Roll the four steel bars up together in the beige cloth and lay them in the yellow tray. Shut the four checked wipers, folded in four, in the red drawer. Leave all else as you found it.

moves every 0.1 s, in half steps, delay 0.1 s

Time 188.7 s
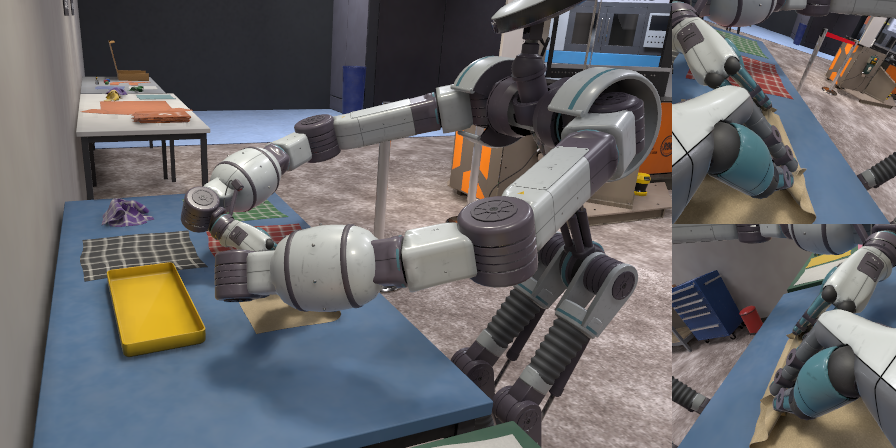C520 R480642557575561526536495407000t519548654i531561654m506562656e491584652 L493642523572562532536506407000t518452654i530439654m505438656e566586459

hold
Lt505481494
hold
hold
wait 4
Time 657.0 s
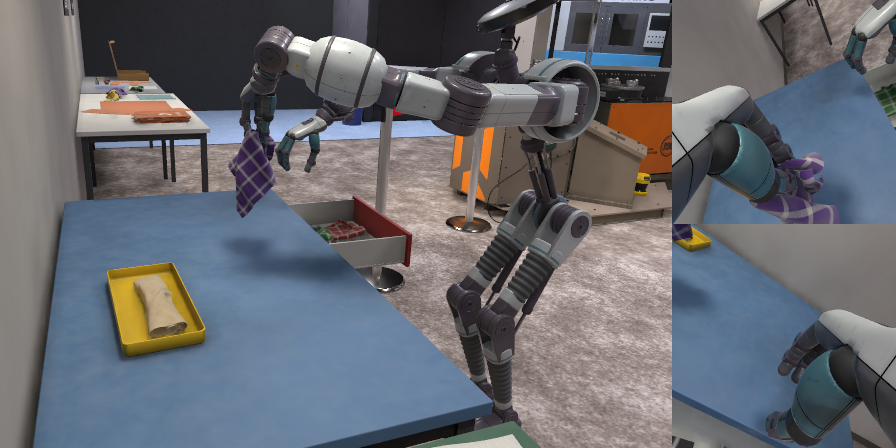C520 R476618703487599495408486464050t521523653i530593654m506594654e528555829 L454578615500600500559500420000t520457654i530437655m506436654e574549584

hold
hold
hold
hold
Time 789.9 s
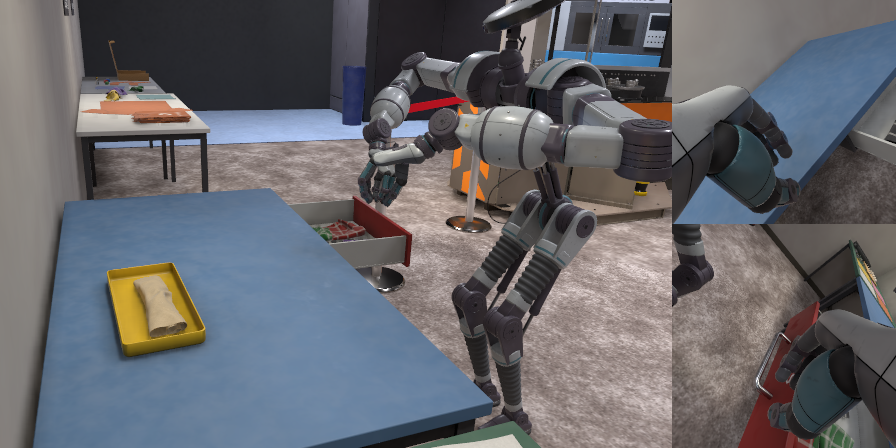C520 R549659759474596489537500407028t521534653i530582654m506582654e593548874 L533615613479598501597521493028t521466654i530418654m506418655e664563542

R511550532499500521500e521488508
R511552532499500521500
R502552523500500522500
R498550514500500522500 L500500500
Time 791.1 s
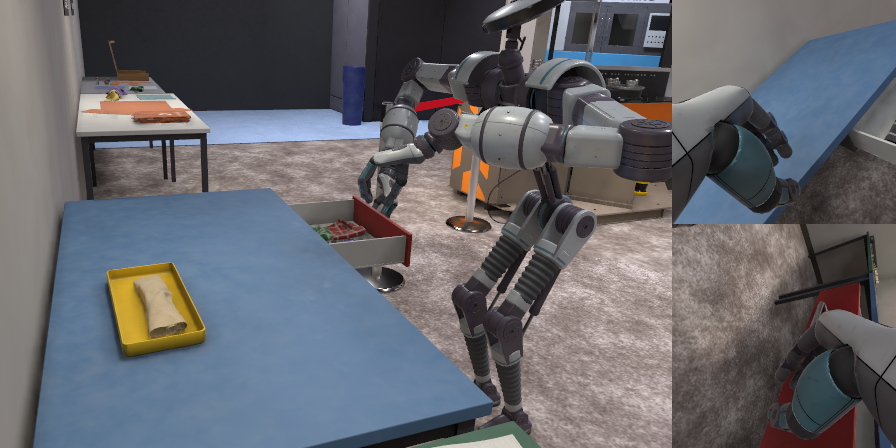C520 R545681765444582486536509407028t521534653i530582654m506582654e593555874 L533615613479598501598521493028t521466654i530418654m506418655e664563542

hold
hold
hold
R489500496
R478500491
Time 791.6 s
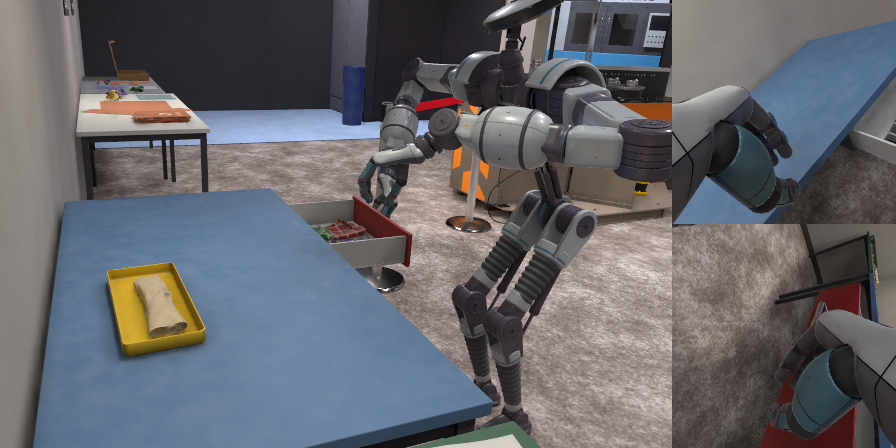C520 R545681765444582486536509407028t521534653i530582654m506582654e592555874 L533615613479598501598521493028t521466654i530418654m506418655e663563542

R472500489
R472500491
R467500491
R461500488500502500500
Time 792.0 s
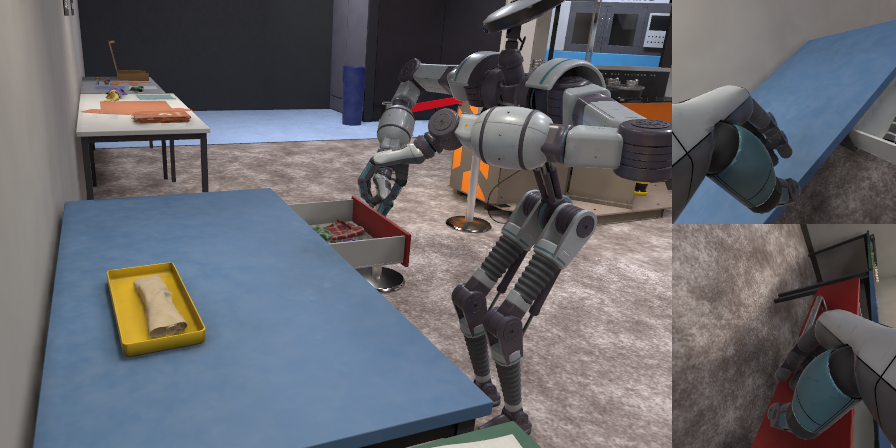C520 R540681763444582486537509407028t521534653i530582654m506583654e587557872 L533615613479598501598521493028t521466654i530418654m506418655e663563542

R458500487m500500501
R456498487
R458498487
R458498487
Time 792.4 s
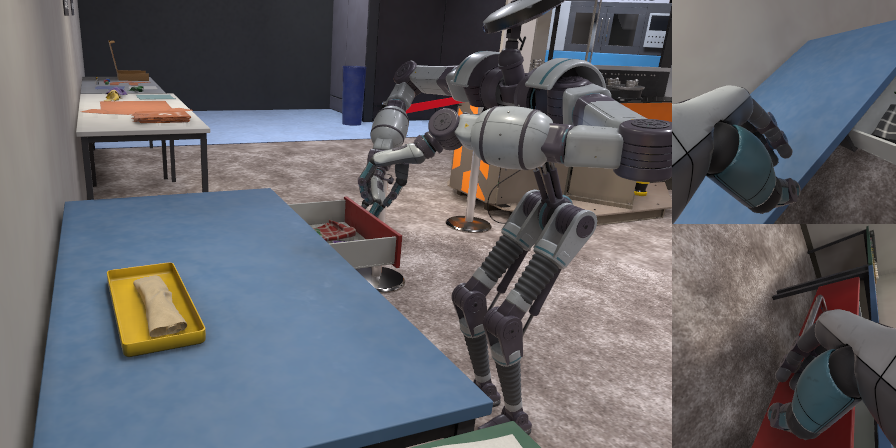C520 R532681760444582486536509407028t521534653i530582654m506582654e582559870 L533615613479598501598521493028t521466654i530418654m506418655e663563542

R458500487
R461500488m499501500
R474498492
hold
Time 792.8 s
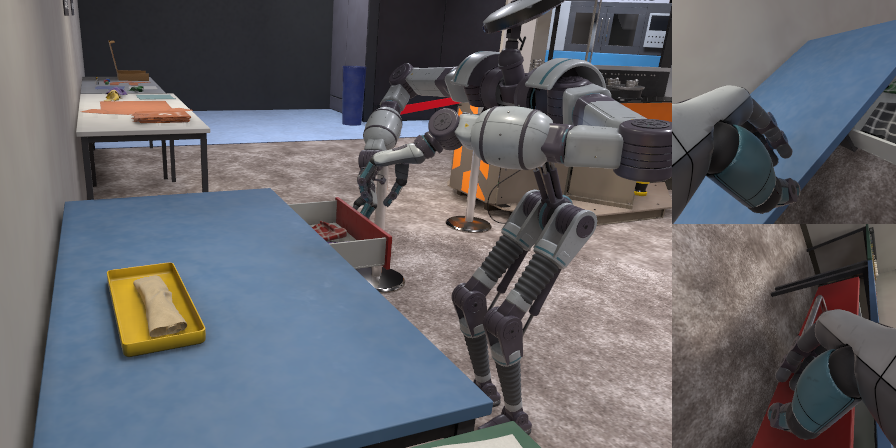C520 R524681757444582486536509407028t521534653i530582654m506582655e578562868 L533615613479598501598521493028t521466654i530418654m506418655e664563542

R498500501
hold
R497500499
R482500495
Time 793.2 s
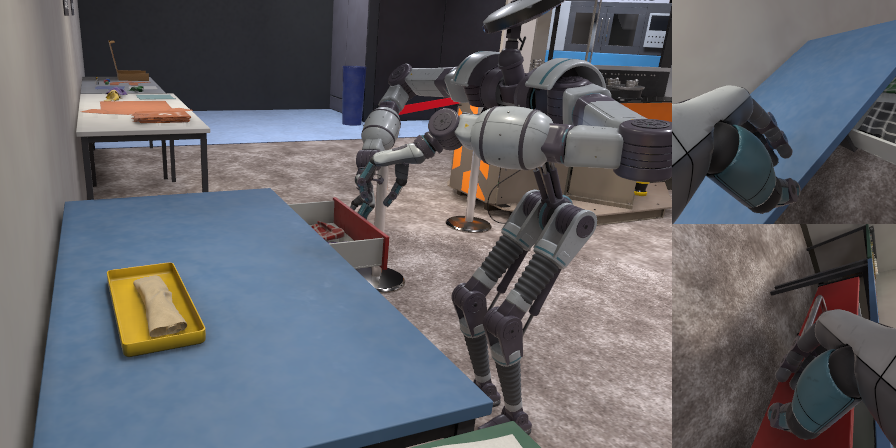C520 R523681756444582486536509407028t521534653i530582654m506583654e578562867 L533615613479598501597521493028t521466654i530418654m506418655e664563542

R465500488
R449500482m500500501
R442500481
R440500480
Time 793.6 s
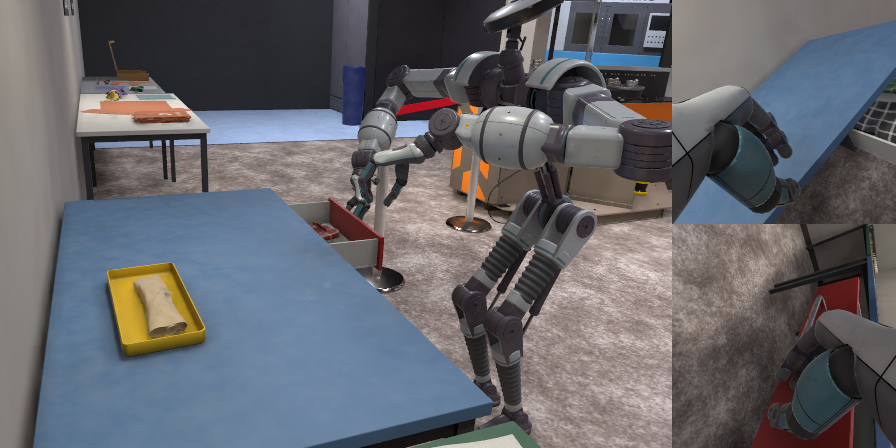C520 R516681753444582486536509407028t521534653i530582654m506582654e573564864 L533615613479598501598521493028t521466654i530418654m506418655e664563542

R441500479
R441498479
R441498479
R440498480m499501500
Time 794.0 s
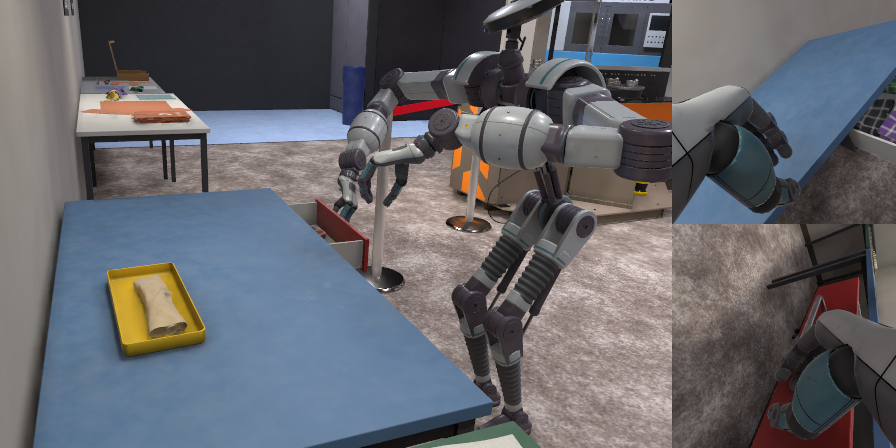C520 R504681749444582486536509407028t521534653i530582654m506582655e566567860 L533615613479598501598521493028t521466654i530418654m506418655e663563542

R440500480
R440500480e462510471
R441498479
R441498479
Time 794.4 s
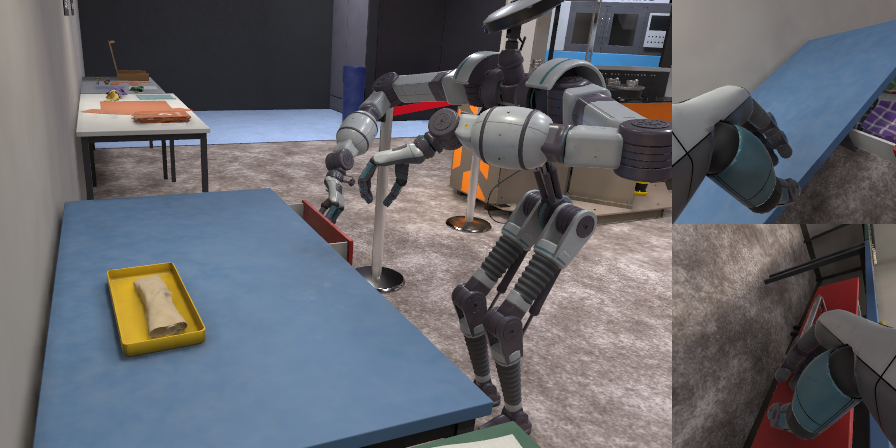C520 R492681744444582486536509407028t521534653i530582654m505582654e558570854 L533615613479598501598521493028t521466654i530418654m506418655e664563542

R444500480
R442500481
R444500480
R450500484
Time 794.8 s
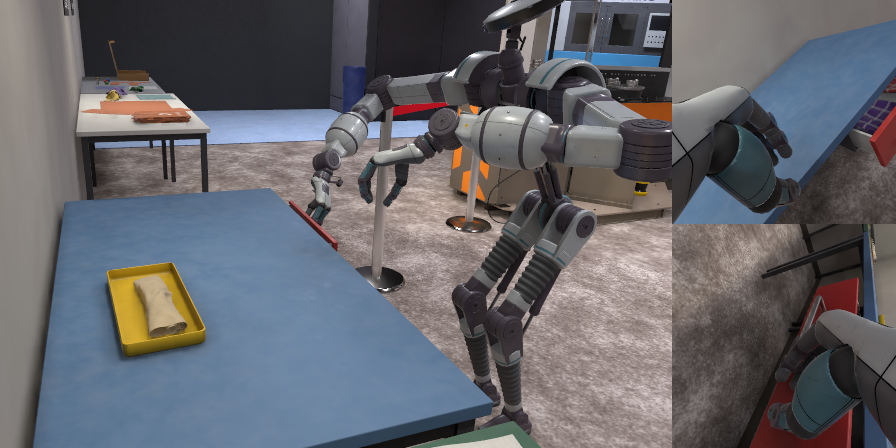C520 R480681740444582486536509407028t521534653i530582654m505583655e552574848 L533615613479598501598521493028t521466654i530418654m506418655e664563542

R460500486e475506476
R465500488
R468500489m501500500
R472500491
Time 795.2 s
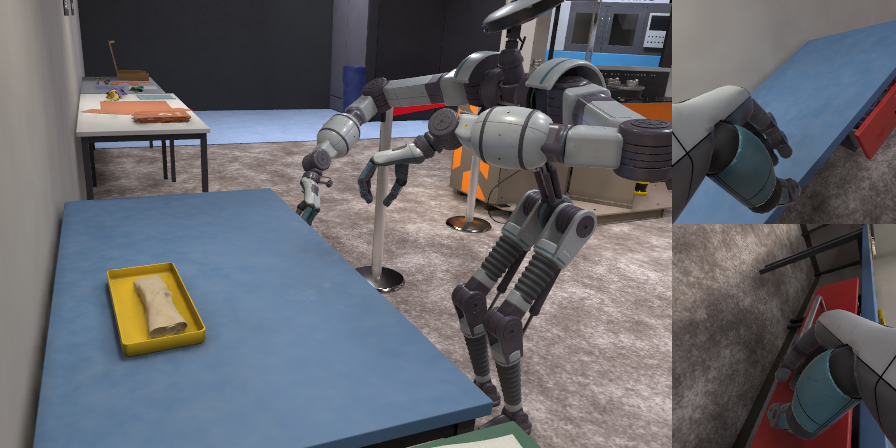C520 R470681736444582486536509407028t521534653i530582654m506582654e548575844 L533615613479598501598521493028t521466654i530418654m506418655e664563542

R476500491
R481500493
R487502495
R487500495
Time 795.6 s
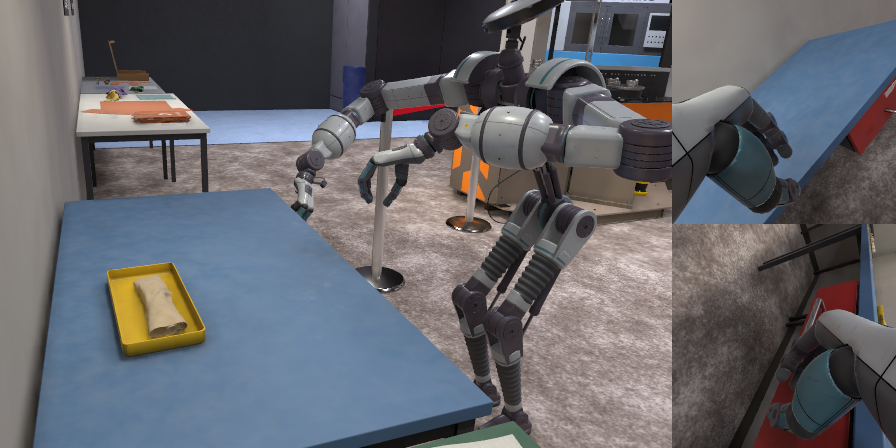C520 R466681734444582486536509407028t521534653i530582654m506582654e546577841 L533615613479598501598521493028t521466654i530418654m506418655e664563542

R488500494
R492500497
hold
R496500500m499501501
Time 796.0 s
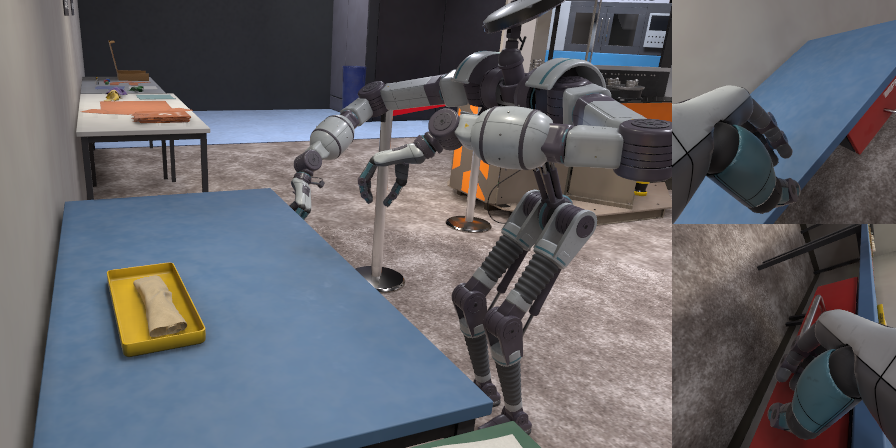C520 R465681734444582486536509407028t521534653i530582654m506582654e545577840 L533615613479598501597521493028t521466654i530418654m506418655e664563542

hold
R498500501t500497500i500503500m499504501 L500500500t500501500i500499500m500499500
R516498510t500494500i500506500m499509501 L506500499t500505500i500495500m500495500
R537496518t500491500i500509500m499514500 L514500498t500508500i500492500m500492500
R551496523t500489500i500511500m500512500e525478530 L519498498t500510500i500490500m500490500
R550494525t500489500i500511500m500510499 L521496497t500511500i500490500m500489500
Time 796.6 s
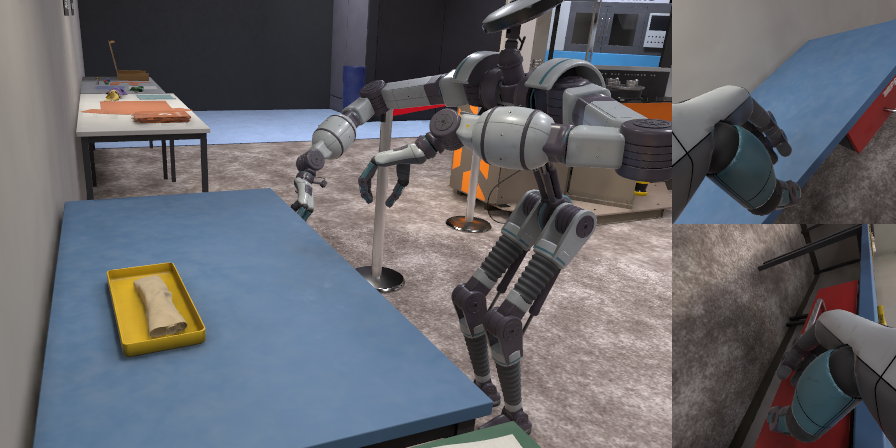C520 R470680736444582486536509407044t521526653i530590654m505593654e549575845 L535615612479598501598521493040t521472654i530412655m506412655e666562542

R542488522501500497500t500488500i500511500m500508500 L518498496t500511500i500489500m500489500
R536484520502500495500t500489500i500511500m500509500 L517500494t500511500i500489500m500489500
R531478519501500493500t500489500i500511500m500510500 L515498495t500511499i500489500m500489499
R531476519503500492500t500489500i500511500m500511500 L515498495t500511500i500489500m500489500
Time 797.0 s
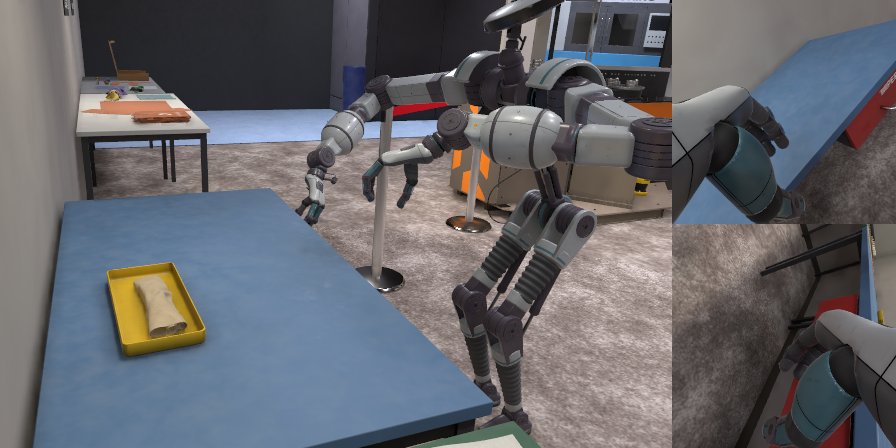C520 R480677742446583487536509407074t521511653i530606654m505606654e554571850 L539614611479598501597521493071t521487654i530396655m505396655e671561542

R529474519503500492500t500488500i500511500m500511500 L517498494t500512500i500489500m500489500
R529474519503500492500t500488500i500511500m500511500 L517498494t501512500i500489500m500489500
R530476521503500492500t500489500i500510500m500511500 L514500493t501511500i500490500m500489500
R529478519503502492500t500490500i500510500m500511500 L514500493t500511500i500490500m500489500
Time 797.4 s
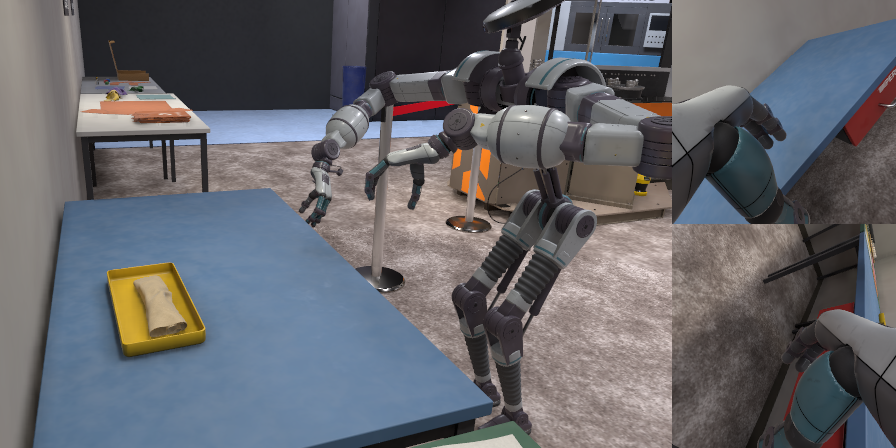C520 R485672746450586489536509407100t521497653i530619655m505618654e559567855 L543614610479598501597521493096t521500653i530383655m505383655e675561542

R526476517501502493500t500491499m500510500 L514498493t500510499i500493500m500490500
R523474516501502493500i500505499 L514498493t500508499i500495500m500492500
R516472515500502491500 L514498491i500495499
R512470512500502491500 L514498491
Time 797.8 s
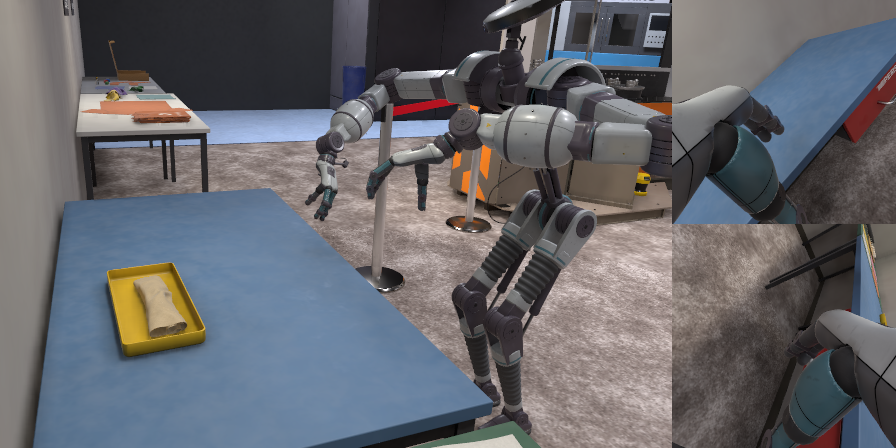C520 R491667750454588491535508407119t521487652i530628654m505630654e564564859 L546614609479598501597521493119t521512652i530373654m505371655e679560542

R510468511500504491500 L514498491
R510468511499504489500 L514500491
R511470510499504489500 L514500491
R511470510500504491500 L512498492
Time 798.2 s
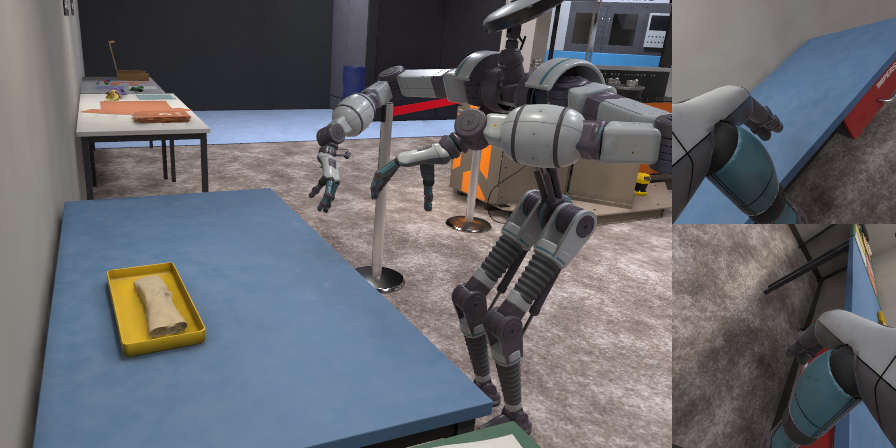C520 R494660752461592491533505406119t521487652i530628654m505630654e567562861 L549614607479598501597521493119t522514652i530370654m505370655e684559543

R510468511500502491500 L512498492
R510468511500502491500 L514498491
R510470511498504492500 L514498491
R511468510498504492500 L514498491
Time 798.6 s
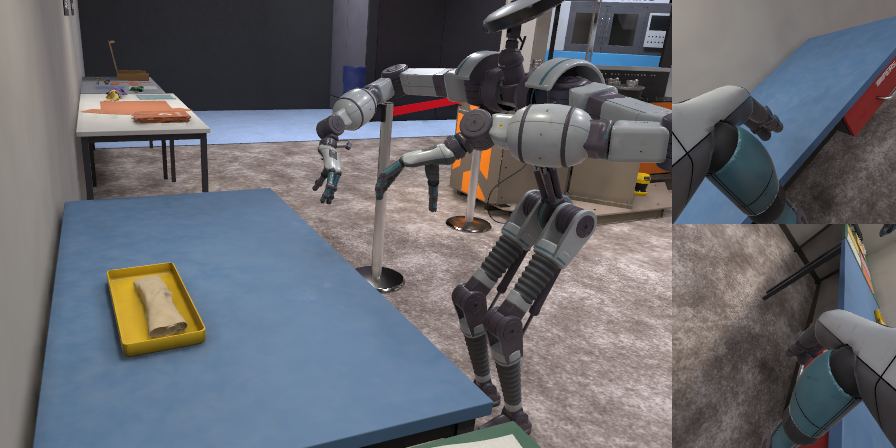C520 R496652755467594492531503405119t521487652i530628654m505630654e570560863 L552613605479598501597521493119t522514652i530370654m505370655e688558543

R512468512500504491500 L514498491
R510470511499504489500 L514498491
R510470511499504489500 L512500492
R510472511500502491500 L512500492
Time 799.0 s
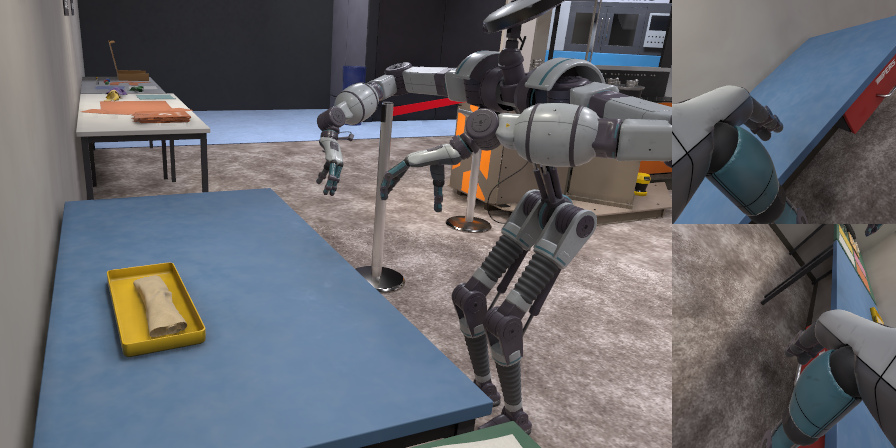C520 R499646757472596493529501404119t521487652i530628654m505630654e573558865 L555613604479598501597521493119t522514652i530370654m505370655e692557544

R507482506
hold
hold
hold
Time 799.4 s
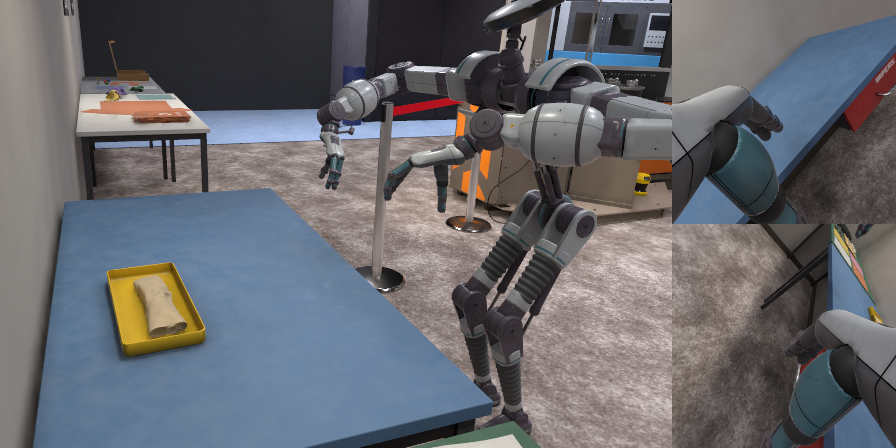C520 R500643758475597493528500404119t521487652i530628654m505630654e574557866 L556613603479598501597521493119t522514652i530370654m505370655e693557544

hold
hold
hold
hold
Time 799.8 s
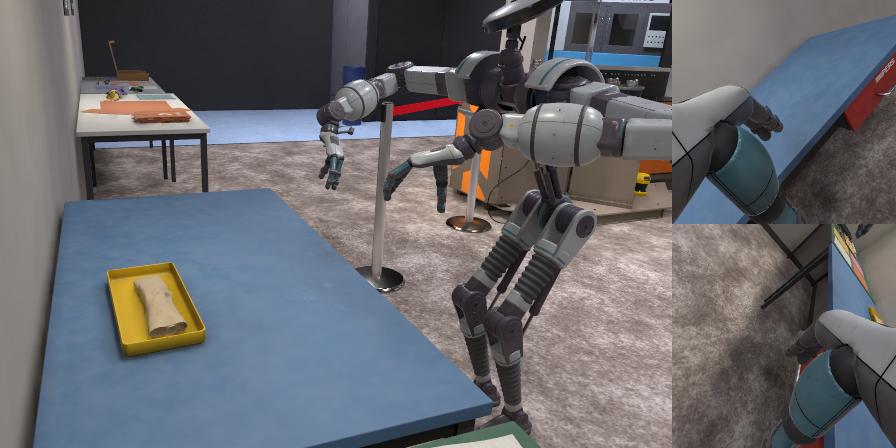C520 R500643758475597493528500404119t521487652i530628654m505630654e574557866 L556613603479598501597521493119t522514652i530370654m505370655e693557544

hold
hold
hold
hold
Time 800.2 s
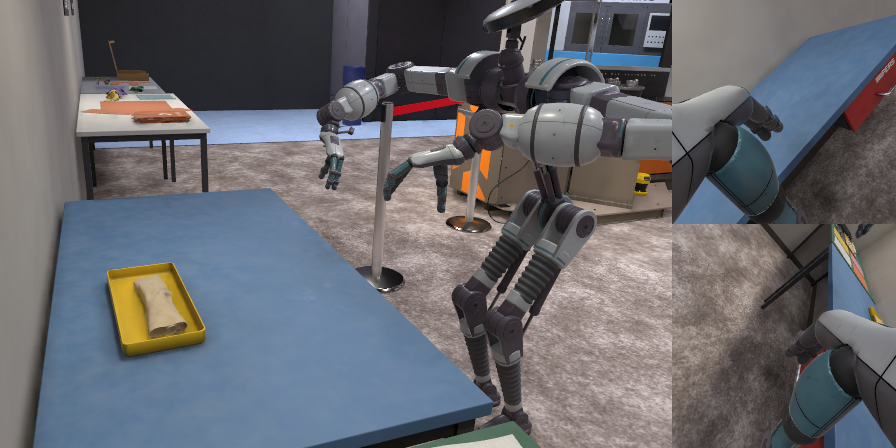C520 R500643758475597493528500404119t521487652i530628654m505630654e574557866 L556613603479598501597521493119t522514652i530370654m505370655e693557544

hold
hold
hold
hold
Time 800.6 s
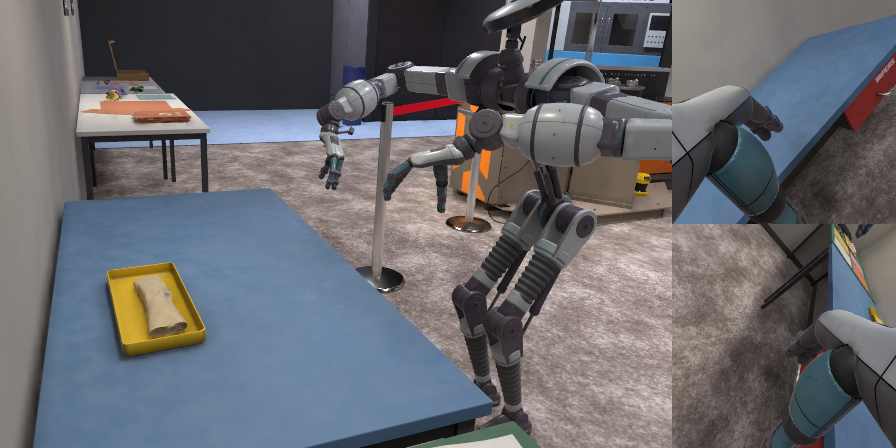C520 R500643758475597493528500404119t521487652i530628654m505630654e574557866 L556613603479598501597521493119t522514652i530370654m505370655e693557544

done
